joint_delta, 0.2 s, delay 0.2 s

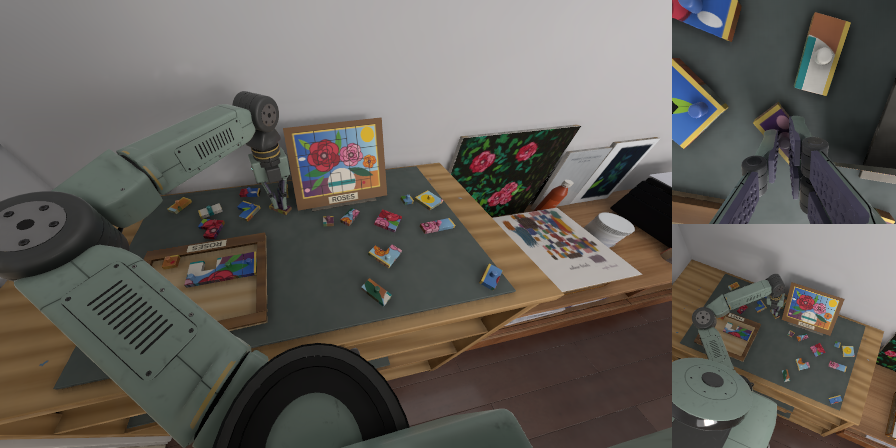R joints -55 107 86 96 73 92 -55, 742 46 39, 0 0 -100, 23 -97 0, 9. Torso joints 606. Base. Camera 234 -16 465, 67 -14 -73, -20 -98 0

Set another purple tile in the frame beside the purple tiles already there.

R492520467489476532563491 B500500500
